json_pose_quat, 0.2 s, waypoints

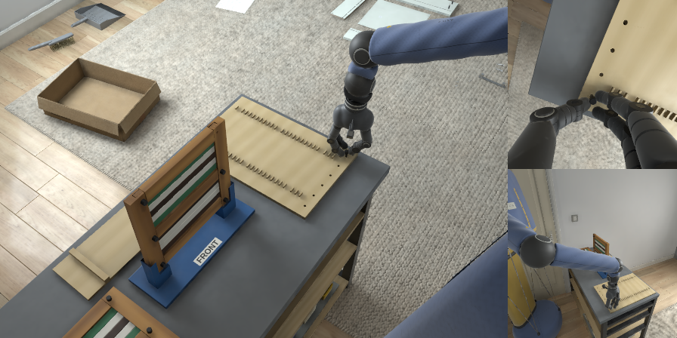R 853 -237 41, 4 -1 -100, 62 78 2, 4, tips 0 -14 177, 15 14 179, -15 10 178. Base. Camera -31 377 1189, 61 -22 -76, -37 -93 -2
{"arm": {"position": [0.853, -0.237, 0.041], "rotation": [0.019, 0.329, 0.944, 0.001], "gripper": 0.004, "thumb": [0.000, -0.014, 0.177], "index": [0.015, 0.014, 0.179], "middle": [-0.015, 0.010, 0.178]}, "base": [0.000, 0.000, 0.000]}

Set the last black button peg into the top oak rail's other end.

{"arm": {"position": [0.853, -0.237, 0.040], "rotation": [0.019, 0.331, 0.943, 0.005], "gripper": 0.000, "thumb": [0.000, -0.010, 0.175], "index": [0.015, 0.010, 0.177], "middle": [-0.015, 0.009, 0.177]}}
